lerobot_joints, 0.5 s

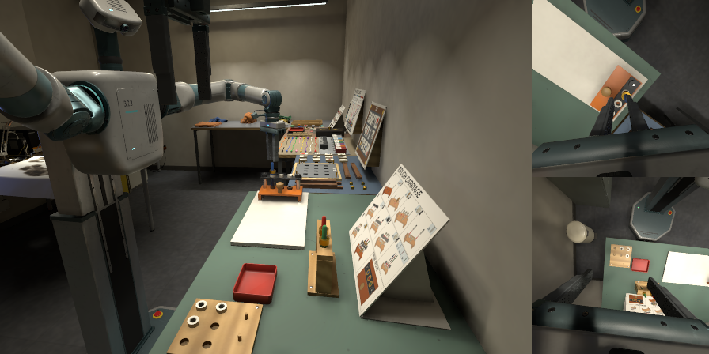R joints 135 58 -101 110 -58 108 -126, 462 -346 513, 0 0 -100, 0 100 0, 128. L joints 106 78 -111 122 90 -84 91, 458 442 204, 0 0 -100, -74 68 0, 29. Torso joints 762. Base. Camera 698 -831 528, -20 93 -30, 98 20 -3
{"right_j1.pos": 135.1, "right_j2.pos": 58.2, "right_j3.pos": -100.7, "right_j4.pos": 109.6, "right_j5.pos": -57.9, "right_j6.pos": 107.9, "right_j7.pos": -125.6, "right_grip.pos": 100, "left_j1.pos": 106.2, "left_j2.pos": 77.6, "left_j3.pos": -110.8, "left_j4.pos": 122.3, "left_j5.pos": 90.2, "left_j6.pos": -83.6, "left_j7.pos": 91.5, "left_grip.pos": 22, "t1.pos": 761.7, "forward.pos": 0.0, "left.pos": 0.0, "turn_left.pos": 0.0}

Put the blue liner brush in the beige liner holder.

{"right_j1.pos": 135.1, "right_j2.pos": 58.1, "right_j3.pos": -100.7, "right_j4.pos": 109.6, "right_j5.pos": -57.9, "right_j6.pos": 107.9, "right_j7.pos": -125.6, "right_grip.pos": 100, "left_j1.pos": 106.8, "left_j2.pos": 79.9, "left_j3.pos": -111.0, "left_j4.pos": 121.9, "left_j5.pos": 89.9, "left_j6.pos": -84.7, "left_j7.pos": 88.9, "left_grip.pos": 22, "t1.pos": 761.5, "forward.pos": 0.0, "left.pos": 0.0, "turn_left.pos": 0.0}
